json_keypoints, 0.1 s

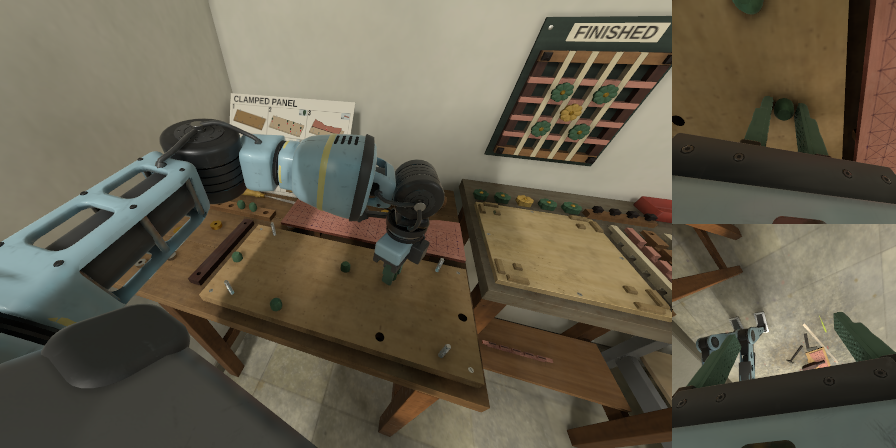R 379 -399 955, 0 1 -100, 1 -100 -1, 110. L 527 73 835, -1 1 -100, 98 -21 -1, 27. Base. Head 29 41. Camera 215 40 1228, 66 36 -66, 48 -88 0
{"right": {"points": [378.7, -399.6, 1074.9, 378.2, -334.0, 955.3, 379.6, -464.0, 954.6]}, "left": {"points": [527.4, 72.7, 955.1, 549.6, 68.3, 834.9, 503.5, 78.4, 835.3]}, "base": [0.0, 0.0, 0.000], "head": [0.498, 0.720]}

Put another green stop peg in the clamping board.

{"right": {"points": [378.7, -399.7, 1074.7, 378.2, -334.1, 955.1, 379.6, -464.1, 954.4]}, "left": {"points": [527.7, 72.8, 954.6, 551.7, 68.0, 834.3, 501.4, 79.0, 834.9]}, "base": [0.0, 0.1, 0.000]}
